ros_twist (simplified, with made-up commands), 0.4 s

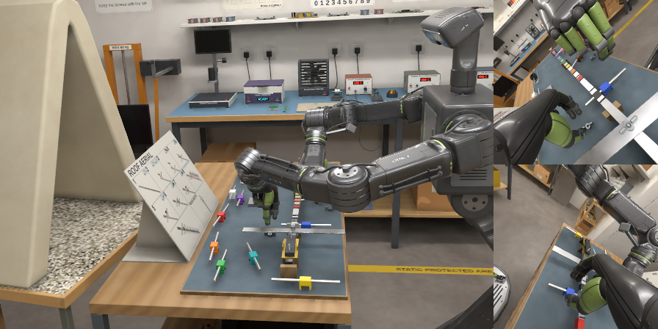R 404 12 125, -4 5 -100, 17 98 4, 32, tips 15 24 124, 24 70 126, 7 70 126, -10 40 66, -22 39 59. L 544 73 71, 0 1 -100, 17 99 1, 25, tips 15 -27 125, 24 -66 126, 6 -67 126, -10 -40 66, -21 -39 60. Base. Camera 378 1431 683, 15 -94 -31, -99 -14 -5

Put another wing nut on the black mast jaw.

right_twist: {linear: {x: -0.001, y: 0.002, z: 0.000}, angular: {x: 0.00, y: 0.00, z: 0.00}}
right_gripper: {position: 0.031}
right_thumb: {thumb_x: 0.000, thumb_y: 0.000, thumb_z: 0.000}
right_index: {index_x: 0.000, index_y: 0.000, index_z: 0.000}
right_middle: {middle_x: 0.000, middle_y: 0.000, middle_z: 0.000}
right_ring: {ring_x: 0.000, ring_y: 0.000, ring_z: 0.000}
right_little: {little_x: 0.000, little_y: 0.000, little_z: 0.000}
left_twist: {linear: {x: 0.003, y: -0.004, z: -0.048}, angular: {x: -0.01, y: 0.01, z: -0.01}}
left_gripper: {position: 0.024}
left_thumb: {thumb_x: 0.000, thumb_y: 0.000, thumb_z: 0.000}
left_index: {index_x: 0.000, index_y: 0.000, index_z: 0.000}
left_middle: {middle_x: 0.000, middle_y: 0.000, middle_z: 0.000}
left_ring: {ring_x: 0.000, ring_y: 0.000, ring_z: 0.000}
left_little: {little_x: 0.000, little_y: 0.000, little_z: 0.000}
cmd_vel: {linear: {x: 0.000, y: 0.000}, angular: {z: 0.000}}
